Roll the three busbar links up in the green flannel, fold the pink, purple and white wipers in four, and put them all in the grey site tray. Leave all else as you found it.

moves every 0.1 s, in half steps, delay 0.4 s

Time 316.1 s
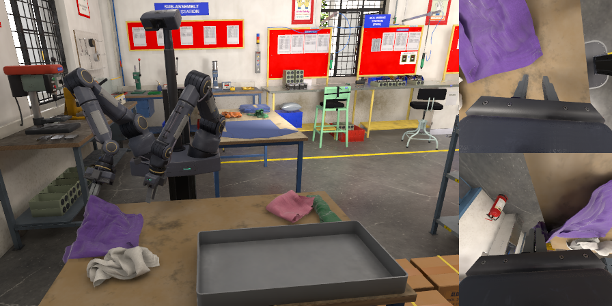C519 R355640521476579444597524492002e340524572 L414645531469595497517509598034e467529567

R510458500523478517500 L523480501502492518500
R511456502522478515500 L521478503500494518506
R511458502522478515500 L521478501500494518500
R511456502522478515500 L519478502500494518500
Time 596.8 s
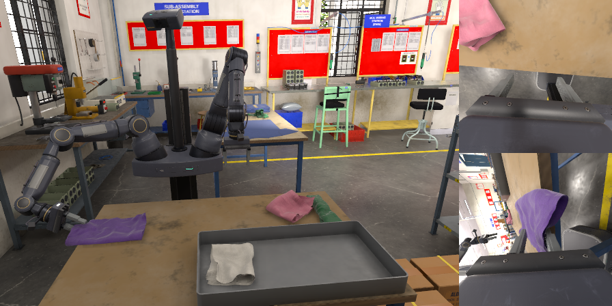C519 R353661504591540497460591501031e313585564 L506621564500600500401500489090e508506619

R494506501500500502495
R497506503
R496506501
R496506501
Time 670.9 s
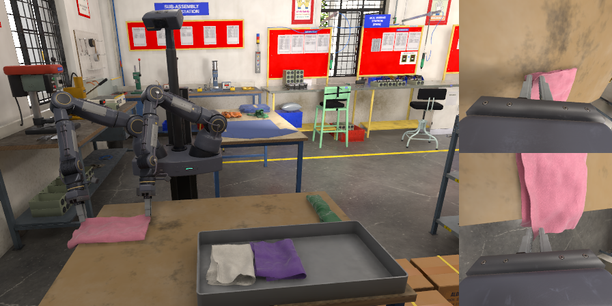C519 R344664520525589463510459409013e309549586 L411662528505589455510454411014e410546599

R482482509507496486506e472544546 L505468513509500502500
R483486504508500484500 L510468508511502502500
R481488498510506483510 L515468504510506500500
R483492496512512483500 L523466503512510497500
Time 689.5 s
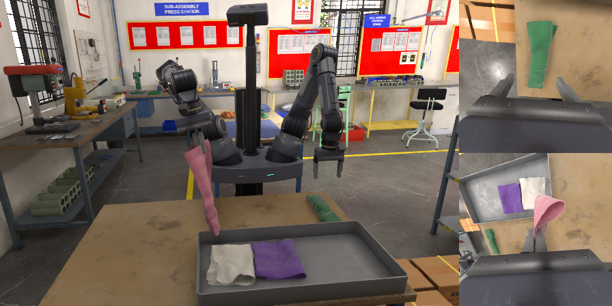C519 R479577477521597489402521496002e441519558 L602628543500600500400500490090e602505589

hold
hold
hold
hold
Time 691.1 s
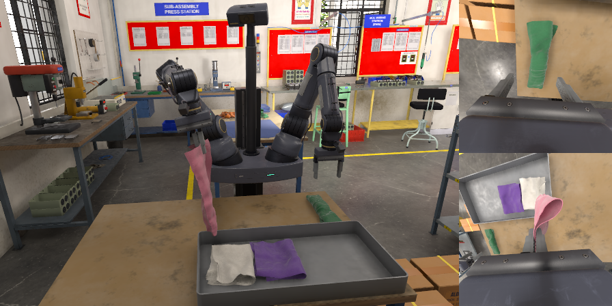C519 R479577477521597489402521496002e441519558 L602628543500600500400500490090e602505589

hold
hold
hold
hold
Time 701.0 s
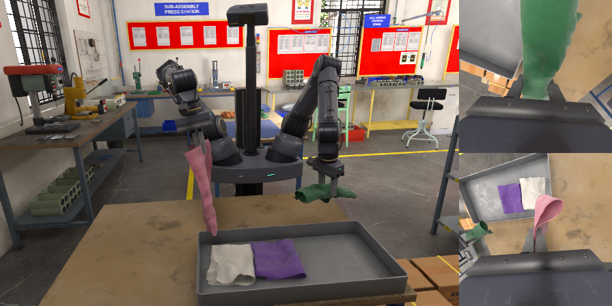C519 R479577477521597489402521496002e441518558 L591627505509600505452500588047e598516560

L496496468498538500500
L496496468500538500500
L496496468502540500500
L496498468500540500500
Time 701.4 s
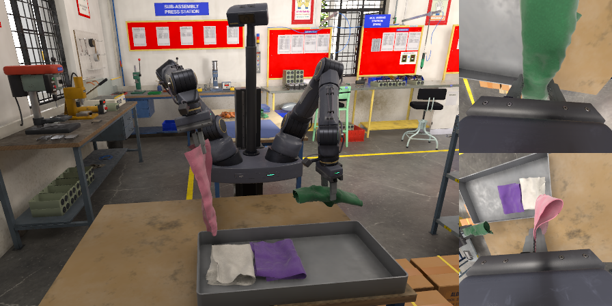C519 R479577477521597489402521496002e441518558 L590627497510600502482499598047e599519556

L496498468500538500500
L497496472500536498500
L495496472502536500500
L498498474502536500500
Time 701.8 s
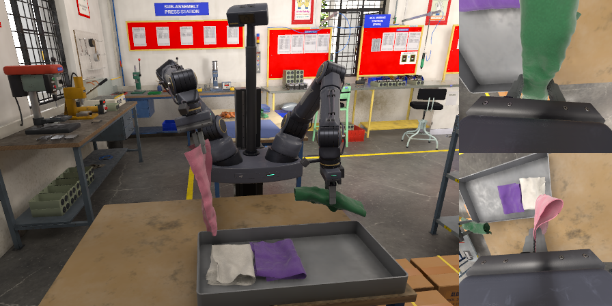C519 R479577477521597489402521496002e441518558 L589627490510600499510500600046e600522553

L498498474502536500500
L498498474501534498500
L498498474501534498500
L498500474502534500500
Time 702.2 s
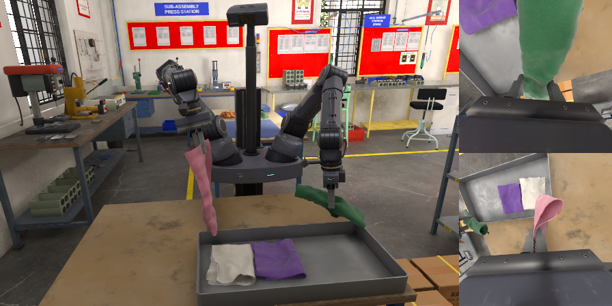C519 R479577477521597489402521496002e441518558 L589628483509600496535501594046e601526550

L498502474500536500500
L497502472500536498500
L497504472500536498500
L497504472501536498500
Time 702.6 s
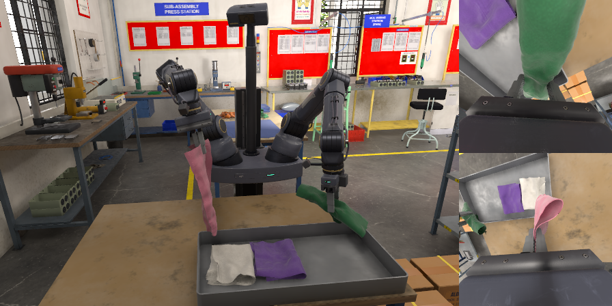C519 R479577477521597489402521496002e441518558 L588628477508600494556500583046e602530547

L499506471501536498500
L499506471501536498500
L500508473500534498500
L498506476500534498500
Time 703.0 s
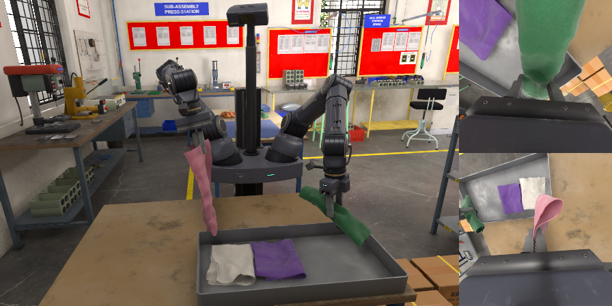C519 R479577477521597489402521496002e441518558 L587630472506599492573501568046e603534543

L498506476500532498500
L498506476500530500500
L499508480500528498500
L500504482500526498500
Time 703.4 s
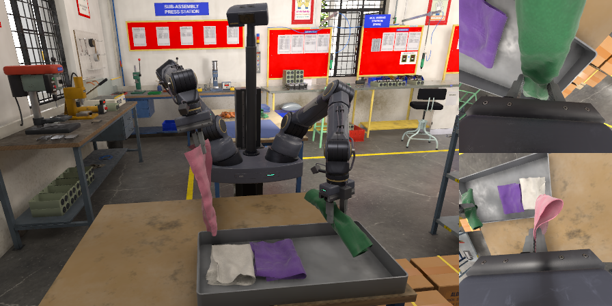C519 R479577477521597489402521496002e441518558 L587633465504599491589500546046e604540539

L498504484500522498500
L501502485500518498500
L500502490500516498500
L501498494500512498500
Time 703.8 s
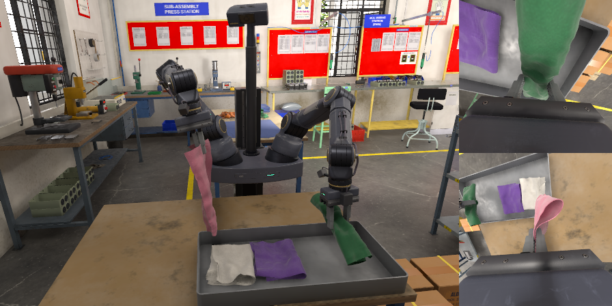C519 R479577477521597489402521496002e441518558 L587635460502600490596500526046e604546536

L501498498500508498500
hold
hold
L500494502
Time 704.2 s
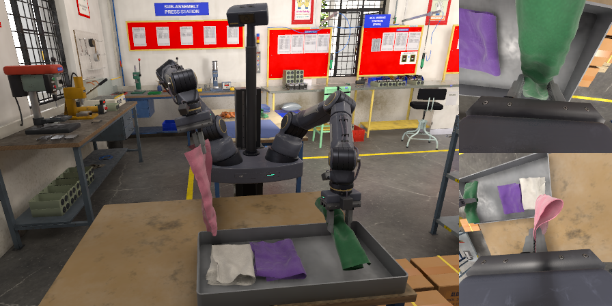C519 R479577477521597489402521496002e441518558 L587636456501600490599501515046e604550534

hold
hold
hold
hold
L500492502
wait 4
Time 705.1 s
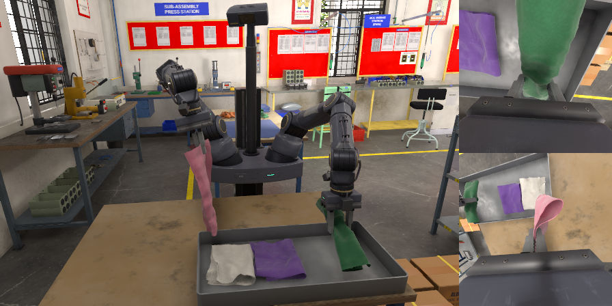C519 R479577477521597489402521496002e441518558 L587637456501600490599501512046e604550533

hold
L499496502495500497500
L496496501489500498500
L492496502482500502500
L490496500477500506500
L488498501473500507500
L485498499471500509500
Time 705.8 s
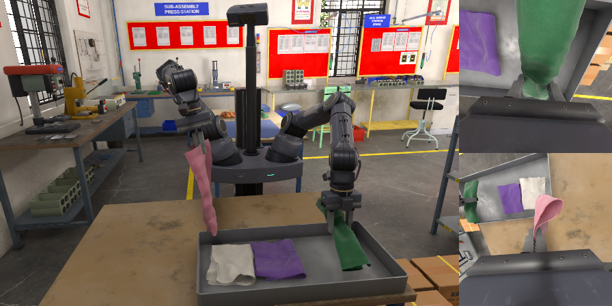C519 R479577477521597489402521496002e441518558 L586637456501599489599501513046e604550534

L486498501474500510500
L488498501476498512500
L490502500482498512500
L492508502487498515500
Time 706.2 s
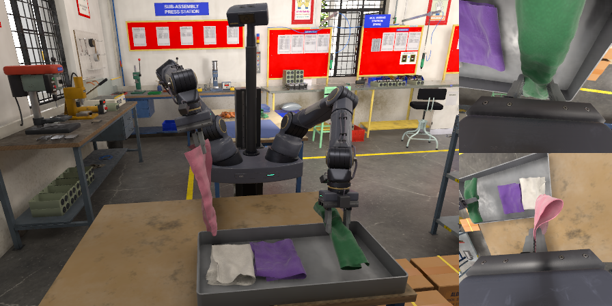C519 R479577477521597489402521496002e441518558 L584637455497597474599507513046e608545538

L492514500490500519500
L494522501491500523500
L492526502492498527500
L495526503493498529490
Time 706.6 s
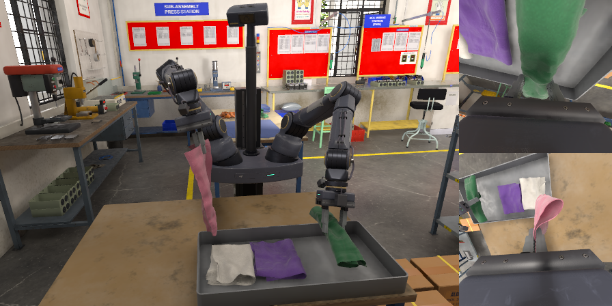C519 R479577477521597489402521496002e441518558 L582638455488590458597519512046e612542541

L495528503493498529500
L496524501494498524500
L496518501494498518500
L498510500497500511500e533552508
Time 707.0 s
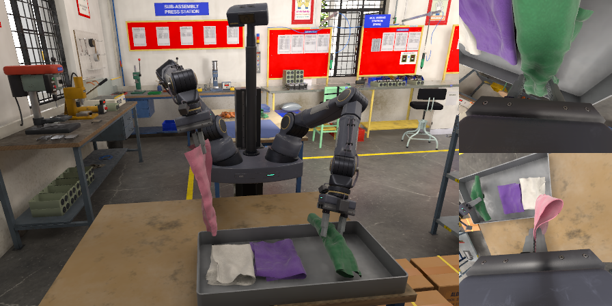C519 R479577477521597489402521496002e441518558 L580643455474585453593534511045e620549542

L499504504498500507500e524540506
Le511518503
L499494502499500502500e502506500
Le500504498
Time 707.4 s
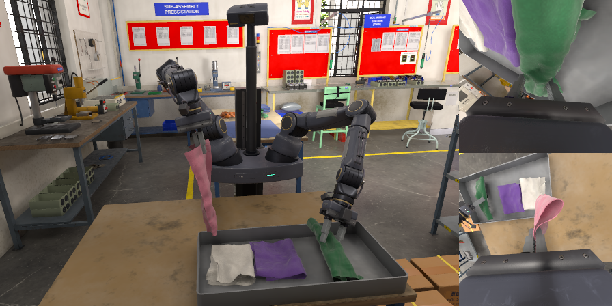C519 R479577477521597489402521496002e441518558 L579649454461577449586550511045e630561544

hold
L500494502499500502500
hold
hold
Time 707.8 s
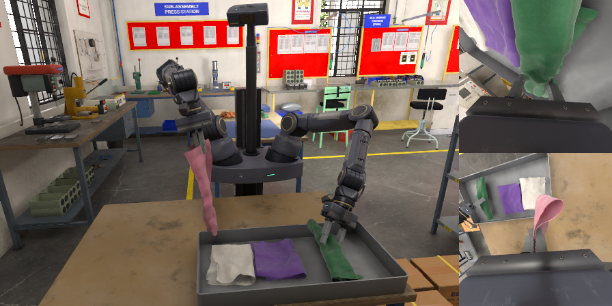C519 R479577477521597489402521496002e441518558 L579650455459576449584553510044e633565545

hold
hold
hold
L505500505500498498500
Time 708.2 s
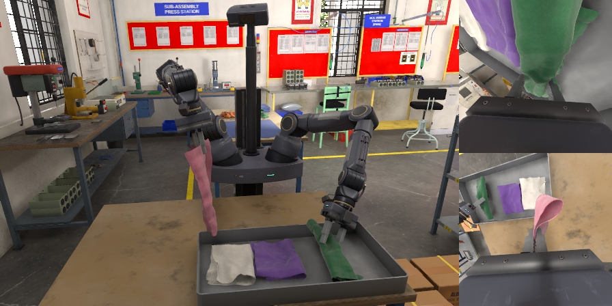C519 R479577477521597489402521496002e441518558 L579650454458575449584553510044e634566546

L510504506499498496500
L518508506501500494500
L522510507500502492500e502504500
L526510506502500489500e500502498
L524510506501500487500
L524506505501500485500
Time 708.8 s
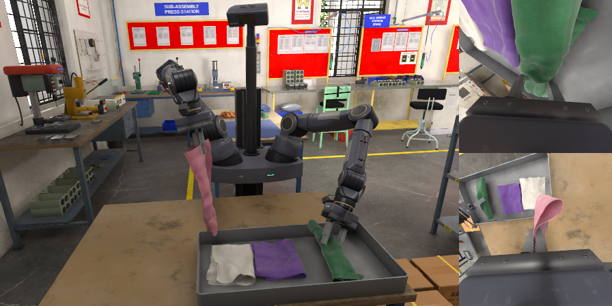C519 R479577477521597489402521496002e441518558 L580651455460576448585552511044e633565545

L524506505501500485500
L524504505500500484500
L522504505502500483500
L522504505502500481500
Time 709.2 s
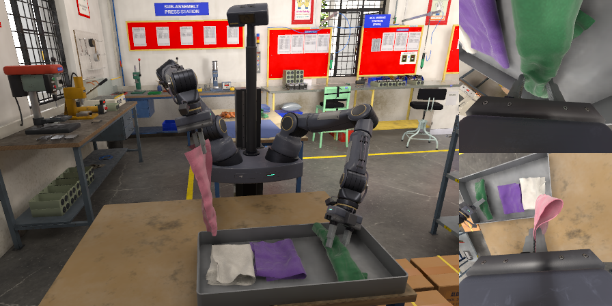C519 R479577477521597489402521496002e441518558 L585654456467580450589544511044e633564545

L522504505502500481500
L522504507500500484500
L522504507503500485500
L522504505503500485500
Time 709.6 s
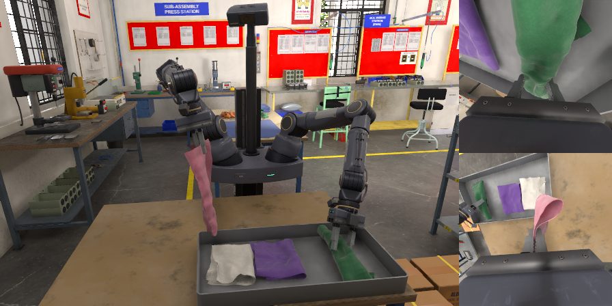C519 R479577477521597489402521496002e441518558 L590656456476584451594533512044e628560543

L524504505502500483500
L522504505501498485500
L520504505501498487500
L518504506501500487500
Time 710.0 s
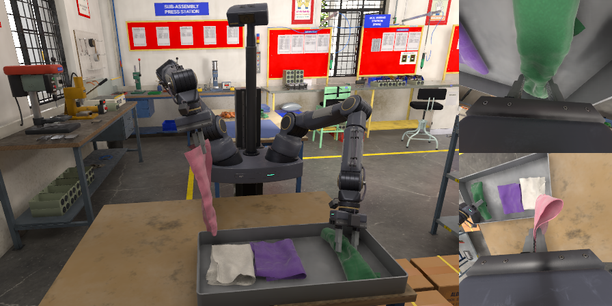C519 R479577477521597489402521496002e441518558 L595658457487587452597521512044e623555541

L520502505503500487500
L520502505502500489500
L519502504502500489500
L514502505502500491500
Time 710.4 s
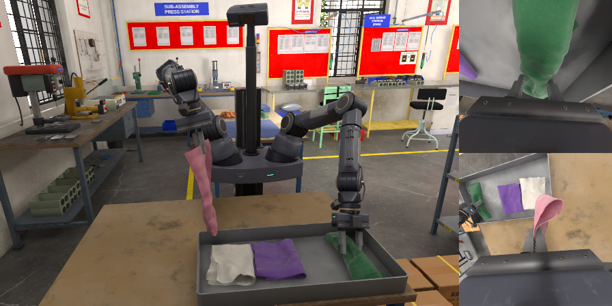C519 R479577477521597489402521496002e441518558 L599659457496588452599511512044e617552539

L509500504
L505500505500500498500
hold
hold
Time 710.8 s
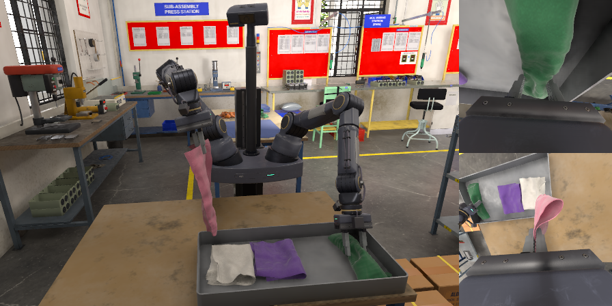C519 R479577477521597489402521496002e441518558 L603660457503588453599503512044e613551537

hold
L503498503
L503500503
L505502503
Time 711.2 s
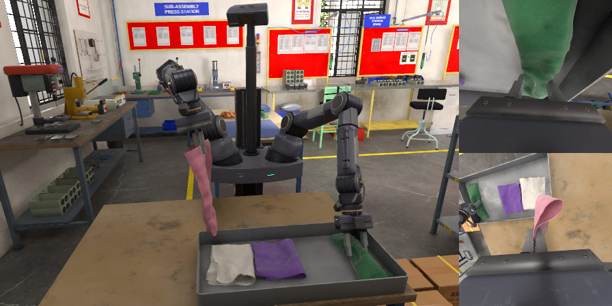C519 R479577477521597489402521496002e441518558 L604661458505588453599501512044e612550537

L505502503
L505502503
hold
hold
L500506502502500500516
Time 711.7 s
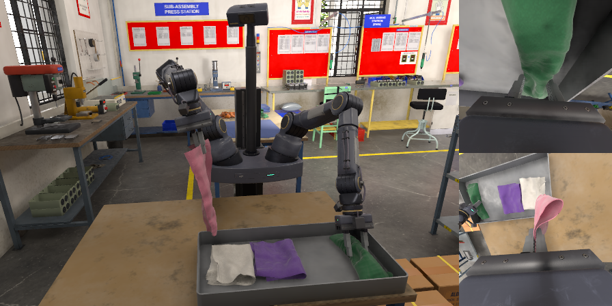C519 R479577477521597489402521496002e441518558 L605661458505588453599501512044e612551537

L499506502
L497504503502498500528
hold
L498502500500500502500
hold
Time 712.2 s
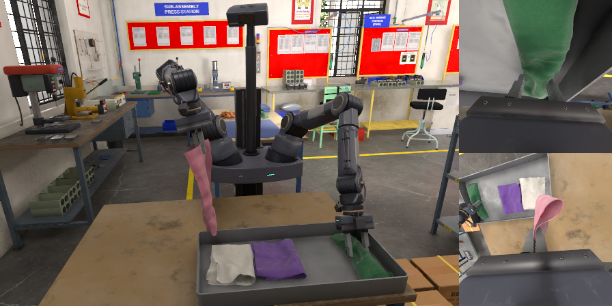C519 R479577477521597489402521496002e441518558 L605661457505588453599500512044e613551537

hold
hold
hold
hold
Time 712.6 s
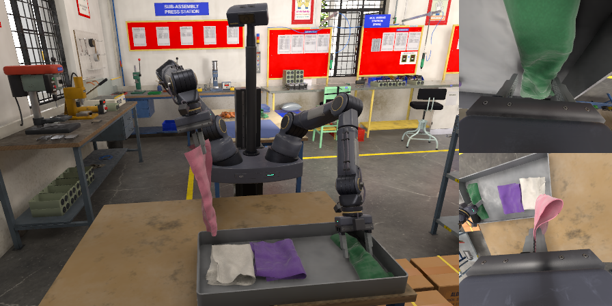C519 R479577477521597489402521496002e441518558 L605662457505589454599501512072e612552536

hold
hold
hold
hold
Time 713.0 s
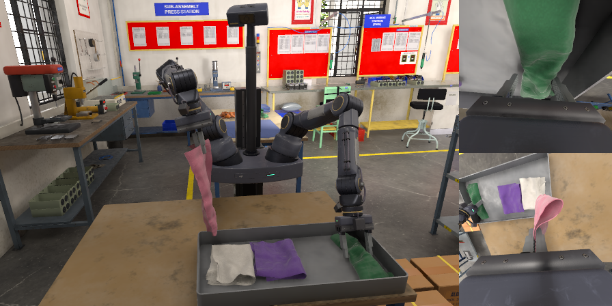C519 R479577477521597489402521496002e441518558 L605662457505589454599501512072e613552536

L499494504
L499490504
L499482506
L500478508502500500500
L498470511504500501500
L498466511504500501500
L501464512504500501500
L499462513
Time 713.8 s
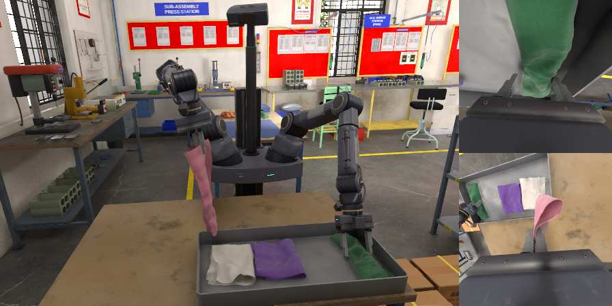C519 R479577477521597489402521496002e441518558 L605660458505589454599501512072e613550537

L499462515504500501500
L499460515506500501500
L499462515506500501500
L500464516506500501500
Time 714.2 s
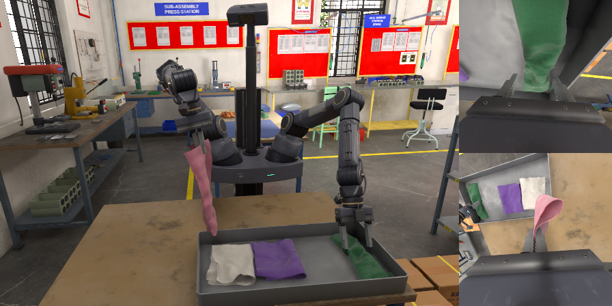C519 R479577477521597489402521496002e441518558 L605654460505590456599501512072e615546541

L501464520509500502500
L501462522513500501500
L502462526515500501500
L503458530517500502500
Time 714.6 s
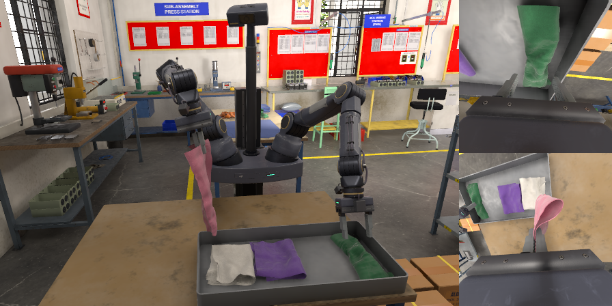C519 R479577477521597489402521496002e441518558 L605647462504591459599501512072e617542545

L506460534517500502500
L506458534517500502500
L506462534517500502500
L507464535517500502500
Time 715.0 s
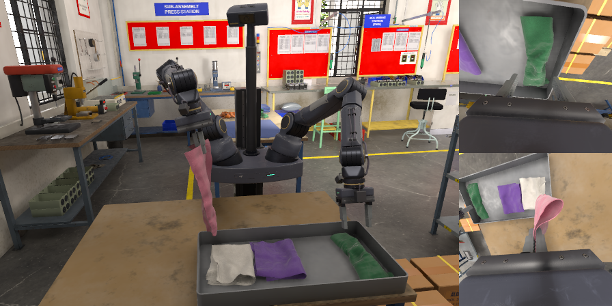C519 R479577477521597489402521496002e441518558 L605640466504594466599500512072e619538548

L507468537515500501500
L507470537511500502500
L508474541509498502500
L508476543507494502503
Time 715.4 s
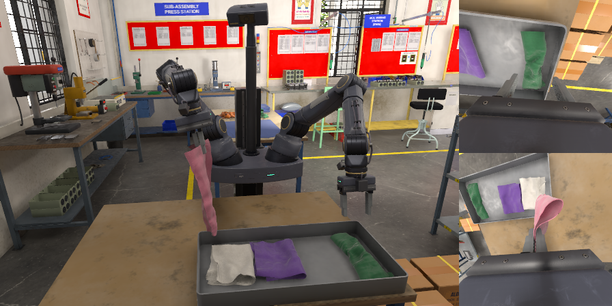C519 R479577477521597489402521496002e441518558 L606630473502598478599500512072e620535553

L509476547506488501500
L512476551506482501500
L513478554506478501500
L516476558506474501500
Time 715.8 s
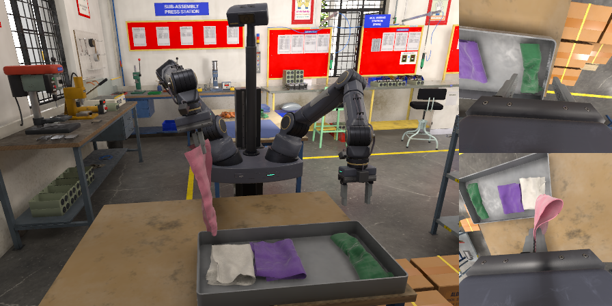C519 R479577477521597489402521496002e441518558 L607625480501599487599500513072e621531557

L517478560505470503500
L517478562505468503505
L518478564504464501500
L517478562506462501500
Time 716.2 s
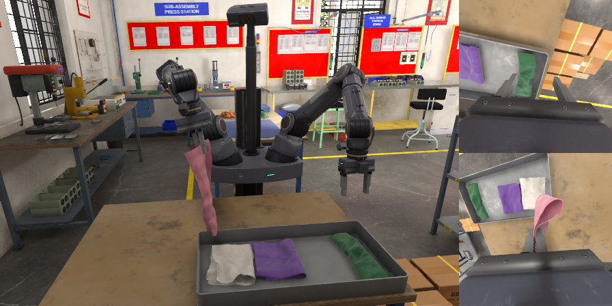C519 R479577477521597489402521496002e441518558 L610620490502600491597500524075e621526564

L517480562507462502500
L517482562507462502503
L517482562504462501500
L517482560504462501500
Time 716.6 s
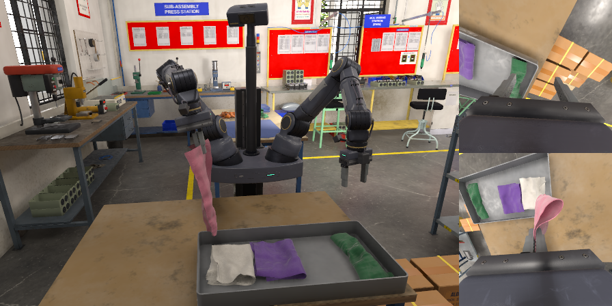C519 R479577477521597489402521496002e441518558 L613616501502600494591501542080e621519574

L515484554504464501500
L514486550504466501500
L513488546504470501500
L510490541504472501500
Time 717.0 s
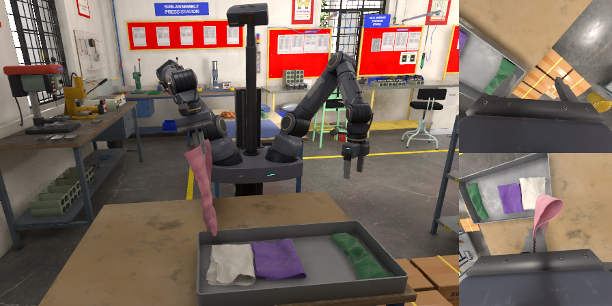C519 R479577477521597489402521496002e441518558 L617612515502600499574499568083e618514583

L508492533504476501500
L509494529502480501507
L507494521502486501500
L503496514502492500500
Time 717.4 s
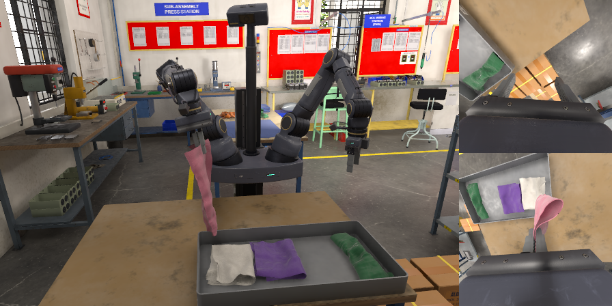C519 R479577477521597489402521496002e441519558 L620610524501600502557498582083e616511591

hold
L501498504
hold
hold
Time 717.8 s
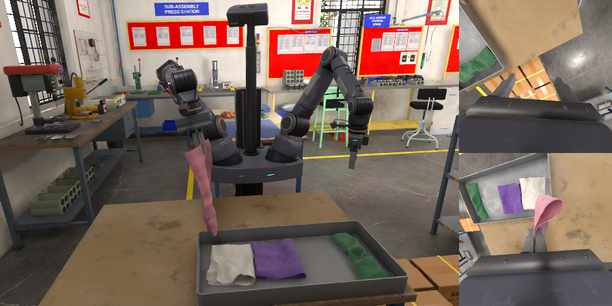C519 R479577477521597489402521496002e441519558 L622608530500600504543496590083e614509595

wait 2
R509498496
R520500489
R536500477
R548500468
R562502460499498502500
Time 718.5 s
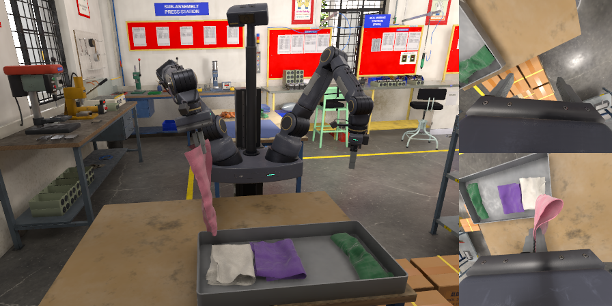C519 R479577477521597489402521496002e441519558 L622608531500600505541495591090e614509595

R570502458
R578502458
R579502462
R577502469 L499498502
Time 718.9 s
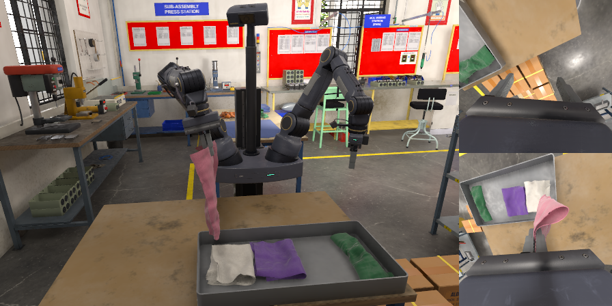C519 R487577472521597490402521496002e444521552 L622608531500600505541495591090e614509595

R571504479499500502500
R565504488
R563504497
R562506501
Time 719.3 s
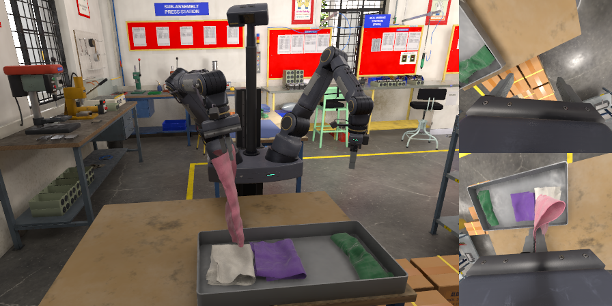C519 R503578463520597490402520495002e454526540 L622608531500600505541495591090e614509595

R565510505
R565512505e537518481
R567512504
R563512505
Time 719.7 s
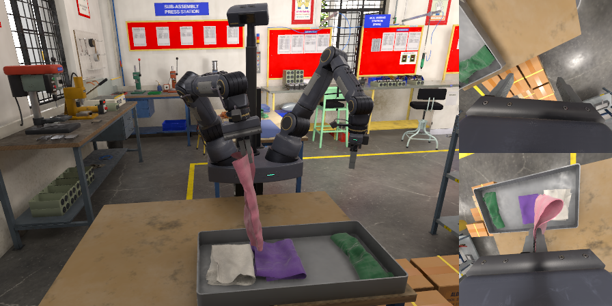C519 R517579460519598489402519495002e464529534 L622608531500600505541495591090e614509595

R563514505
R557514505500500498500
R553516506
R545516506
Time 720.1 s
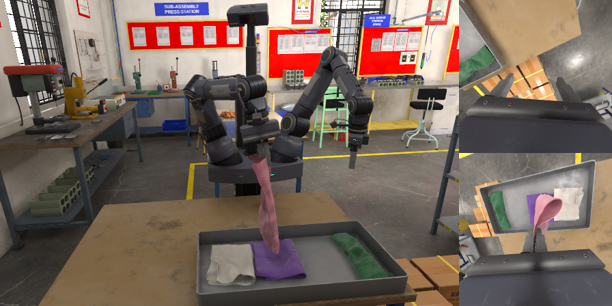C519 R529581460519598489402519495002e472532530 L622608531500600505541495591090e614509595

R538516505
R530518505
R528522506
R524524506
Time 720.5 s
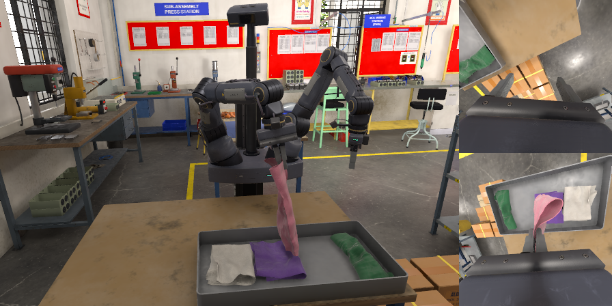C519 R541585461520597489402520495002e480534528 L622608531500600505541495591090e614509595

R524524505
R520526505
R517522504
R511516503
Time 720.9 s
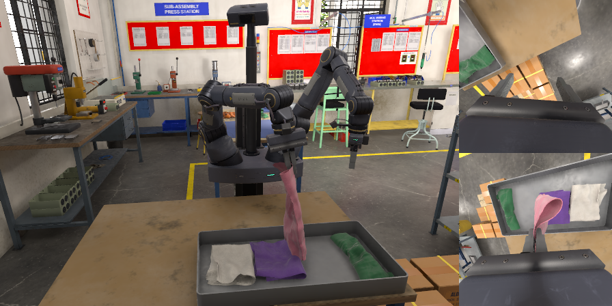C519 R549589462520597489402520495002e485537527 L622608531500600505541495591090e614509595

R507512504
hold
hold
hold
